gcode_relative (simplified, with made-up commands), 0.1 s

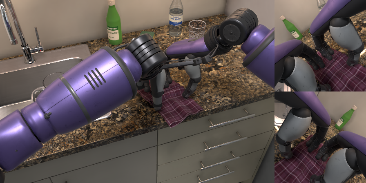R 843 -81 28, -3 10 -100, 87 49 2, 65, tips 26 40 217, 42 126 219, 11 136 219, -17 72 102, -38 71 93. L 817 17 28, 1 -11 -99, -100 3 -1, 69, tips 27 -36 217, 41 -126 219, 11 -137 219, -17 -72 102, -38 -72 92. Camera 113 202 713, 73 -13 -67, -21 -98 -4

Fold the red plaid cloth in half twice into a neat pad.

T1 G91 G1 X-6.6 Y0.5 Z0.3 A-0.1 B0.4 C-1.8 S67.0
T1 M100 (ring) -0.1 -0.4 1.3
T1 M100 (little) -0.2 -1.0 2.3
T2 G91 G1 X-3.3 Y1.2 Z-0.1 A0.4 B-0.3 C-1.8 S69.4
T2 M100 (ring) 0.0 0.3 2.2
T2 M100 (little) -0.2 0.7 2.1
